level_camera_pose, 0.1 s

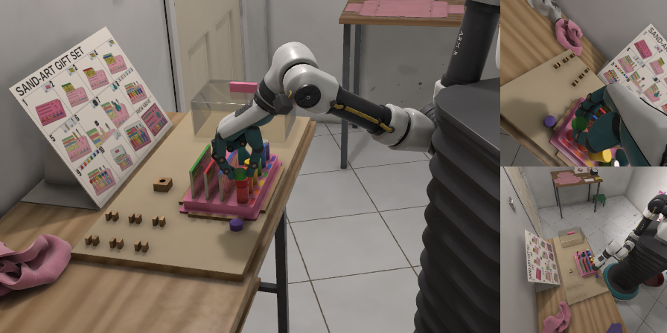R -48 574 1034, -1 100 0, -100 -1 7, 18, tips 15 29 124, 24 62 126, 6 63 125, -10 42 56, -22 42 51. Base. Camera 1541, -2 48 88, 100 5 0
R488644509499600500400499507018t500500500i500500500m500500500r500500500l500500500 B500500500

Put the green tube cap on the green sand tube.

R490641516499600501403499524004t502514496i499493498m501494498
